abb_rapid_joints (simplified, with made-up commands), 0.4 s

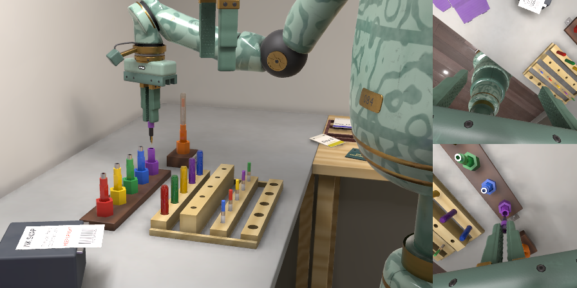R joints 19 24 27 81 141 137 57, 384 -527 945, 0 0 -100, 66 -75 0, 8. L joints 85 6 -84 102 124 -119 136, 346 -42 1139, 0 0 -100, 0 -100 0, 110. Torso joints 474. Base. Camera 506 709 1238, -20 -94 -28, -98 21 2
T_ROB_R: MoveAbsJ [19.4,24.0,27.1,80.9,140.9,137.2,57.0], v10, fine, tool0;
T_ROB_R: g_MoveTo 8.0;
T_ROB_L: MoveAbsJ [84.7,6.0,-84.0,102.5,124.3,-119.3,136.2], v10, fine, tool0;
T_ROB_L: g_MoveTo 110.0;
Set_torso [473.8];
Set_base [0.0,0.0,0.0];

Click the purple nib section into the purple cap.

T_ROB_R: MoveAbsJ [19.6,23.0,27.9,80.2,140.9,135.3,57.4], v10, fine, tool0;
T_ROB_R: g_MoveTo 6.0;
Set_base [-0.1,0.0,0.0];
